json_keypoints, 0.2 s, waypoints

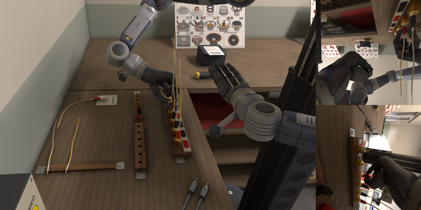R 312 -89 63, -31 73 -62, -92 -40 0, 0, tips 14 36 124, 16 57 125, 7 43 71, -10 40 63, -21 39 57. L 199 -60 196, 34 -82 46, 48 57 66, 0, tips 15 -41 123, 22 -51 126, 4 -50 125, -12 -51 122, -27 -53 109. Base. Camera 466 542 493, -14 -82 -56, -99 15 3
{"right": {"points": [349.3, -176.4, 137.0, 321.4, -85.4, 63.2, 303.0, -93.3, 63.1], "thumb": [13.5, 35.6, 124.1], "index": [16.0, 57.2, 125.4], "middle": [6.5, 43.4, 71.1], "ring": [-9.7, 39.9, 63.0], "little": [-21.2, 39.4, 56.8]}, "left": {"points": [159.0, 38.9, 140.4, 204.1, -53.8, 202.5, 194.5, -65.3, 189.2], "thumb": [14.6, -41.3, 123.5], "index": [21.5, -50.9, 125.7], "middle": [4.5, -49.7, 124.6], "ring": [-12.3, -51.1, 121.7], "little": [-27.4, -52.9, 109.4]}, "base": [0.0, 0.0, 0.000]}

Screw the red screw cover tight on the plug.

{"right": {"points": [307.4, -183.9, 136.7, 320.4, -89.7, 62.9, 300.4, -89.1, 62.9], "thumb": [16.0, 45.2, 121.2], "index": [17.4, 48.5, 122.3], "middle": [6.5, 43.4, 68.0], "ring": [-9.7, 40.0, 60.9], "little": [-20.2, 39.4, 55.2]}, "left": {"points": [158.9, 39.1, 140.6, 204.1, -53.5, 202.9, 194.5, -65.0, 189.6], "thumb": [14.7, -43.6, 122.9], "index": [20.7, -47.7, 124.7], "middle": [4.5, -49.2, 124.4], "ring": [-12.3, -51.3, 121.7], "little": [-27.1, -53.0, 109.3]}, "base": [0.1, 0.1, 0.000]}
